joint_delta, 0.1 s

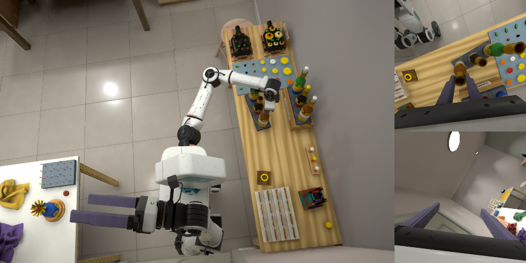R joints 156 -3 -15 32 10 69 -121, -105 -147 1023, -97 8 24, -20 36 -91, 128. L joints 112 70 -99 93 -82 101 -163, 447 427 222, 1 0 -100, 12 99 0, 31. Torso joints 311. Base. Camera 224 -209 1694, -10 33 -94, 99 0 -10

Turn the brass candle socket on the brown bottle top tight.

L500500500501500500502515 B500500500
